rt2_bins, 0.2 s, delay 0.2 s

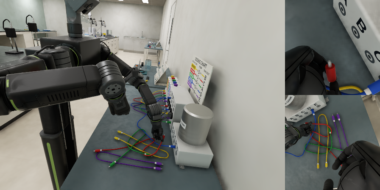R 328 -247 367, -25 92 -32, 42 -19 -89, 11, tips 15 23 90, 14 56 92, 5 37 62, -8 34 55, -18 33 50. L 542 -67 36, 31 -69 -66, -1 -69 72, 0, tips 14 -30 90, 16 -42 92, 6 -38 52, -9 -36 47, -18 -35 43. Base. Camera 415 -748 628, -2 91 -41, 99 6 9

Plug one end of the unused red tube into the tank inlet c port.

0 128 128 128 128 128 128 220 128 128 128 128 128 128 128 128 128 128 128 128 128 128 128 128 128 128 128 128 128 254 127 133 131 127 124 131 128 128 128 128 128 128 128 128 128 128 128 128
